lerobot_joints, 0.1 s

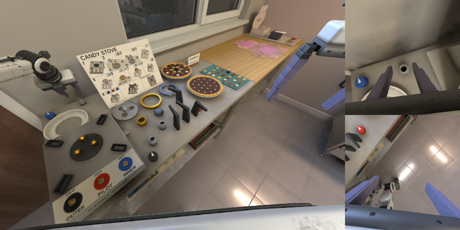R joints 123 73 -93 110 -70 114 -120, 361 -370 282, 0 0 -100, -34 -94 0, 128. L joints 97 47 -113 56 82 -54 -136, 689 500 94, 46 25 -85, 46 -89 -1, 54. Torso joints 388. Base. Camera 148 -5 494, 65 -5 -76, -7 -100 0
{"right_j1.pos": 123.5, "right_j2.pos": 73.2, "right_j3.pos": -92.6, "right_j4.pos": 109.6, "right_j5.pos": -69.9, "right_j6.pos": 113.9, "right_j7.pos": -119.7, "right_grip.pos": 100, "left_j1.pos": 96.9, "left_j2.pos": 46.6, "left_j3.pos": -112.8, "left_j4.pos": 56.2, "left_j5.pos": 82.1, "left_j6.pos": -53.7, "left_j7.pos": -136.5, "left_grip.pos": 42, "t1.pos": 388.2, "forward.pos": 0.0, "left.pos": 0.0, "turn_left.pos": 0.0}

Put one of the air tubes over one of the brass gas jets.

{"right_j1.pos": 123.5, "right_j2.pos": 73.2, "right_j3.pos": -92.6, "right_j4.pos": 109.5, "right_j5.pos": -69.9, "right_j6.pos": 113.9, "right_j7.pos": -119.8, "right_grip.pos": 100, "left_j1.pos": 94.4, "left_j2.pos": 46.1, "left_j3.pos": -113.1, "left_j4.pos": 55.5, "left_j5.pos": 79.2, "left_j6.pos": -49.5, "left_j7.pos": -132.8, "left_grip.pos": 42, "t1.pos": 388.3, "forward.pos": 0.0, "left.pos": 0.0, "turn_left.pos": 0.0}
